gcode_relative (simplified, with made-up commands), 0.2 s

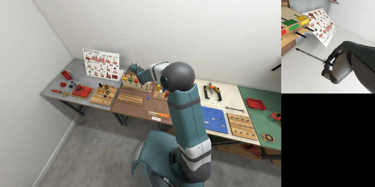R 574 502 299, 93 13 -35, -13 99 3, 0, tips 18 35 107, 19 55 108, 6 43 71. Base. Head 25 58. Camera 4 202 859, 49 22 -84, 42 -91 0

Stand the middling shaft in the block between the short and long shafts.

G91 G1 X3.9 Y2.7 Z0.2
